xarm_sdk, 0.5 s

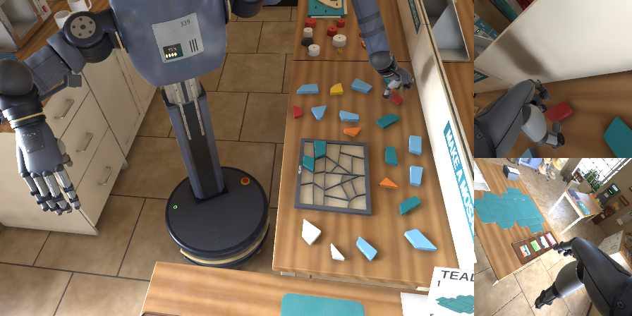R 481 -336 406, 0 0 -100, 100 0 0, 96, tips 15 -12 123, 21 106 124, 4 106 125, -13 107 122, -28 104 102. L 232 729 25, 0 2 -100, 5 -100 -2, 31, tips 16 -15 107, 16 -78 108, 6 -44 74, -10 -41 66, -21 -39 59. Base. Camera 1034 -128 978, -62 17 -76, 36 93 -9
right.set_servo_cartesian([481.2, -336.0, 405.5, 180.0, 0.0, 90.0])
right.set_gripper_position(850)
right.move_thumb(15.0, -12.0, 123.1)
right.move_index(21.1, 105.6, 124.2)
right.move_middle(4.0, 106.3, 125.3)
right.move_ring(-12.5, 106.7, 121.6)
right.move_little(-28.2, 104.4, 102.2)
left.set_servo_cartesian([232.2, 728.8, 24.9, -179.0, 0.2, 2.9])
left.set_gripper_position(273)
left.move_thumb(16.0, -15.3, 107.1)
left.move_index(16.0, -78.5, 107.8)
left.move_middle(6.1, -43.8, 74.0)
left.move_ring(-9.8, -40.5, 66.0)
left.move_little(-21.5, -39.4, 59.4)
base.move(0.0, 0.0, 0.0)

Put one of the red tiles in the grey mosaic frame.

right.set_servo_cartesian([481.3, -336.5, 405.3, 180.0, 0.0, 90.0])
left.set_servo_cartesian([231.1, 731.5, 17.8, -178.5, -0.1, 3.6])
left.set_gripper_position(247)
left.move_thumb(16.0, -18.3, 107.1)
left.move_index(16.0, -74.5, 107.8)
left.move_middle(6.1, -43.8, 74.1)
left.move_ring(-9.9, -40.5, 66.2)
left.move_little(-21.2, -39.4, 58.8)
base.move(0.2, 0.0, 0.0)
